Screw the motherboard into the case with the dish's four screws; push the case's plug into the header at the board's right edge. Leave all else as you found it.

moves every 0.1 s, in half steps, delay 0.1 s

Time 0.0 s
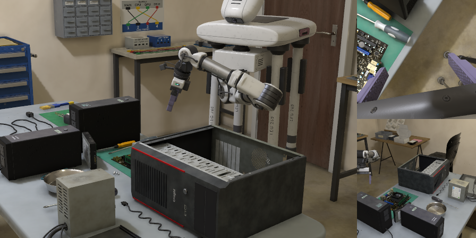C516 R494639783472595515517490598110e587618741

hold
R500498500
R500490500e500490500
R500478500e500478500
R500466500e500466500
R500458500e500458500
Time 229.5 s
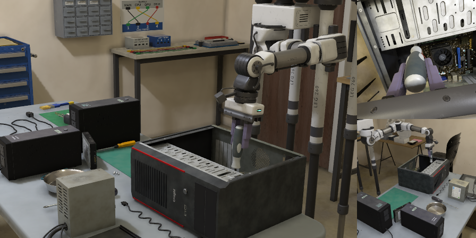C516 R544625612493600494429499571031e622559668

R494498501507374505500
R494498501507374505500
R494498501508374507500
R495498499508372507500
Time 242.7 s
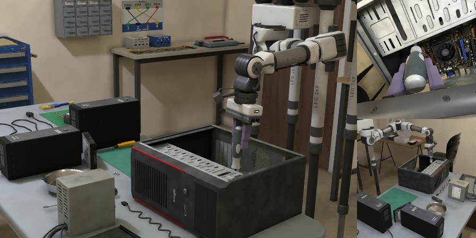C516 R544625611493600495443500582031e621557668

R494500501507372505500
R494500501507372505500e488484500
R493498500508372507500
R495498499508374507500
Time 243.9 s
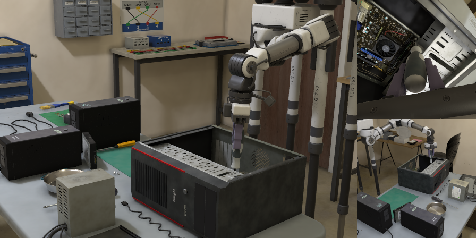C516 R542625611496600496508496400031e613545669

hold
hold
hold
R503504501
R505508501
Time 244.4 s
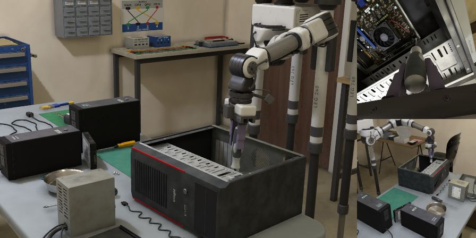C516 R542625610496600496532498405031e612544669

R505510501
R502510499
R500510500
R500512500500508500500
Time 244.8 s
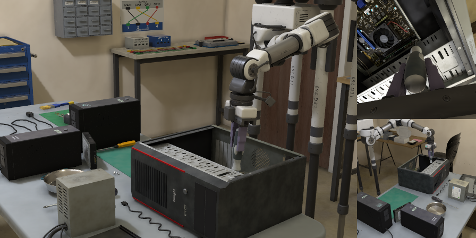C516 R542627610496600496532498405031e613544669

R499508503497548499500
R499506503494592497500
R499506505492620493500
R500506504492626493500
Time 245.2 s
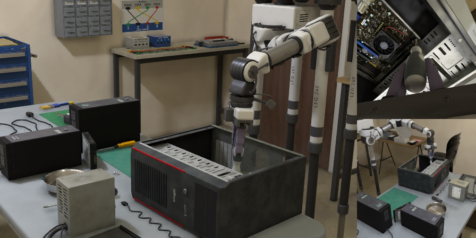C516 R542628611496600496492495400031e614547669

R503506505493628495500
R505506504493628495500
R505506504493628495500
R505506501492628493500
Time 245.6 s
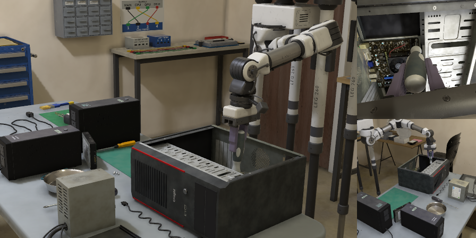C516 R542628612495600495419493442031e617551668

R505506501492628493500
R507506500492628493500
R506504499492626493500
R508504498492626493500
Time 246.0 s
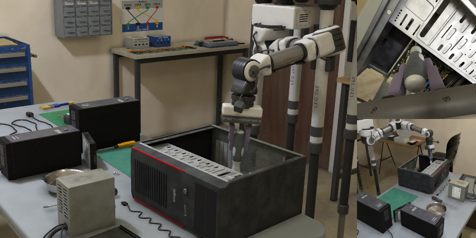C516 R543628612494600494403496525031e620556668

R507504496492628493500
R506504494492628493500
R503504494492628493500
R503504494492628493500
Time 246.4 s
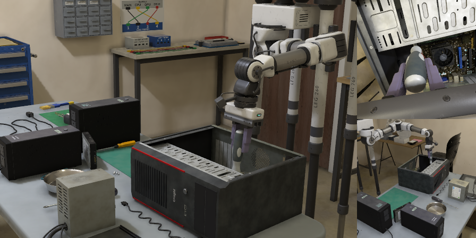C516 R544628612493600495457501590031e622560668

R503504494492628493500
R501504495492628493500
R499504494491628492500
R497504495491628492500
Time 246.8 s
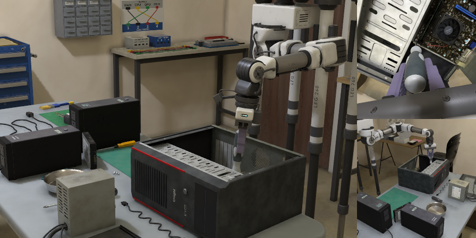C516 R545628610493600496541506591031e621563667

R497504495492626493500
R498504497492626493500
R496504498492628493500
R496504498492628493500
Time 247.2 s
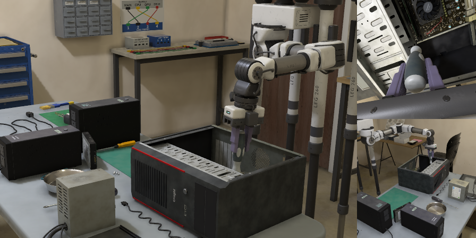C516 R544628610493600497592507538031e620565666

R495504499492628493500
R496502500492620493500
R498496501493580495500
R501490502497526499500
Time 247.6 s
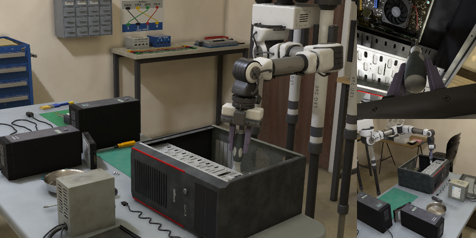C516 R543628610495600497589504455031e619566666

R504484500503458501500
R504484500506408503500
R503490501507380505500
R503498501508374507500
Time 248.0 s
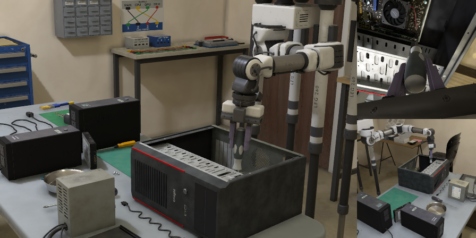C516 R543625610495600497598505479031e620564666

R504500502508374507500
R505500501508374507500
R504498502508374507500
R502498503508372507500
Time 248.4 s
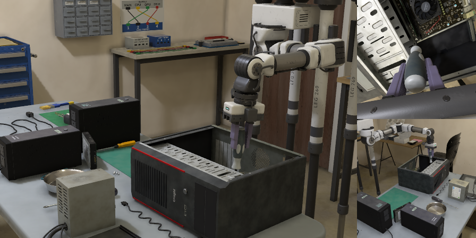C516 R544625610494600497585507552031e620563667

R500498504510372506500
R500500504508374507500
R498500504508374507500
R499500505507374505500
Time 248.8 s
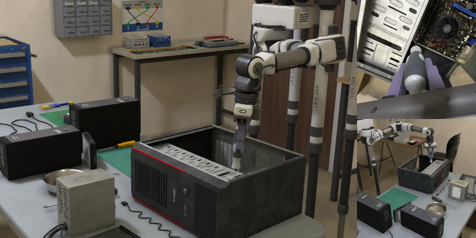C516 R544625611493600496514505599031e621560668

R496498505508374507500
R498500504508374507500
R497498502508372507500
R495498503510372506500
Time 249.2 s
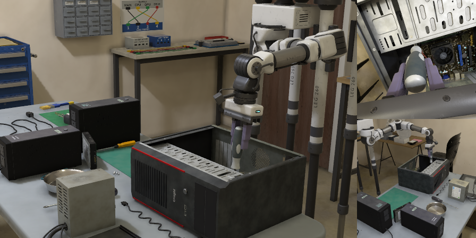C516 R544625611493600495434499575031e621556668

R494498501507372505500
R496498500507374505500
R495500499508374507500e488484500
R495498499508374507500
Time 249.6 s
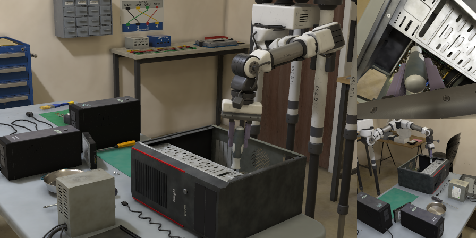C516 R543625612495600495401494487031e618550669

R494500497508372507500
R496498498507372505500
R498498497508372507500e488490500
R498498497508374507500e495506496
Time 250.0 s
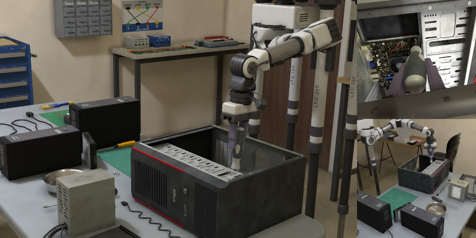C516 R542625611495600495438493422031e615547669

R498498497508374507500
R500498496507382505500
R501500497506422503500
R499500498503466501500
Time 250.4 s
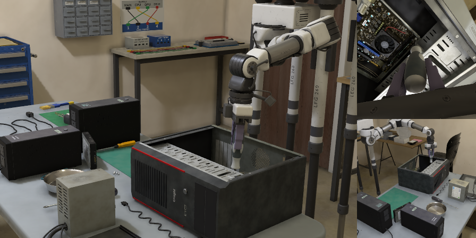C516 R542625610496600496527497404031e613546669

R500500500
hold
hold
R503504501
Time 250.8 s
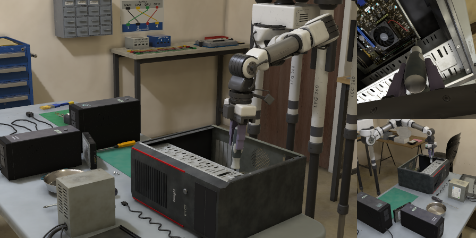C516 R542625610496600496533498406031e613545669

R505508501
R504512500
R502510499
R499510498
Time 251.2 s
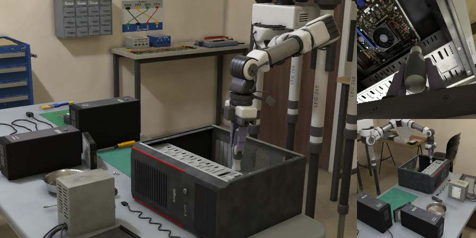C516 R542627610496600496533498406031e613546669

R500510500500508500500
R499508503497548499500
R499508503494592497500
R499508505493620495500
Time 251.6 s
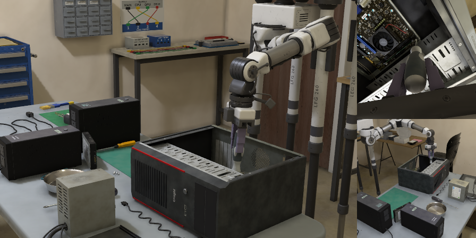C516 R542627611496600496504496400031e614548668

R500508504492628493500
R503508505492628493500
R505508504492628493500
R505508504492628493500
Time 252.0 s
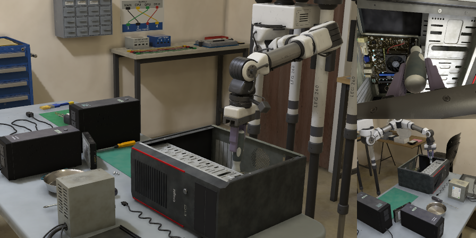C516 R542628612496600495434493425031e616551668

R506508503492628493500
R507508500493628492500
R507508500492628493500
R508508498492628493500
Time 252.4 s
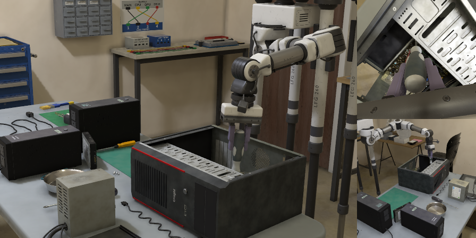C516 R543628612494600494400494503031e619555668

R508508498492628493500
R507508496492630493500
R506506494491630492500
R503506494491628492500
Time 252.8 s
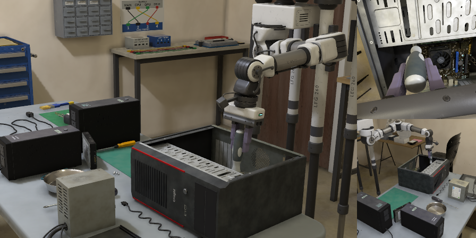C516 R544628612493600495447500585031e622560668

R503506494491628492500
R503504494492628493500
R502504492492628493500
R499502494492626493500
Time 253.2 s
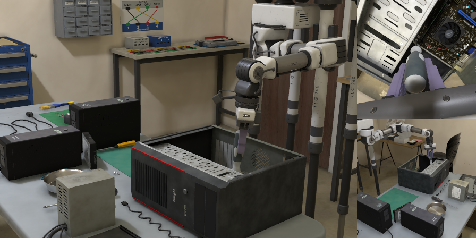C516 R545628611492600496521505598031e622562667

R497502495491626492500
R497502495492628493500
R497502495492628493500
R496502498492628493500
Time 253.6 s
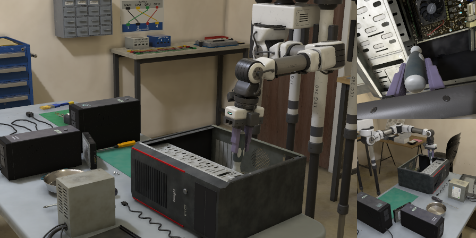C516 R544628610493600497593507537031e620565666

R495502499490628494500
R496502500492628493500
R496502500492620493500
R498496501494578494500
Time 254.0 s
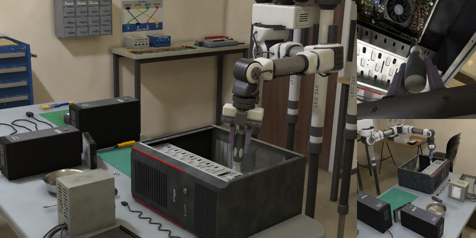C516 R543628610494600497588504453031e619567666

R501490502498526497500
R503484501503458501500
R503484501506408503500
R504490500507378505500
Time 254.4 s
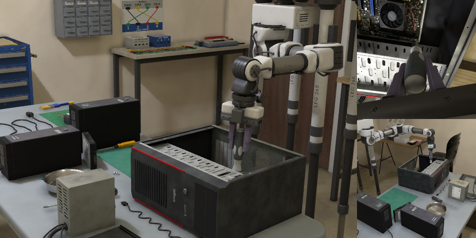C516 R543626610495600497595504468031e619565666

R504496500507374505500
R503500501508374507500
R504500502508374507500
R504500502508374507500
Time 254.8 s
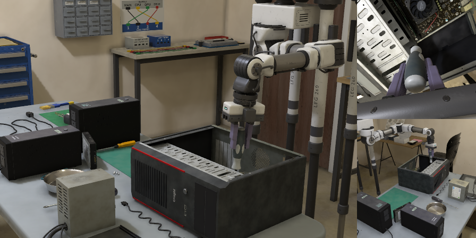C516 R544626610494600497586507551031e620563667

R502498503508374507500
R500498504508372507500
R500500504507372505500
R500500504507374505500
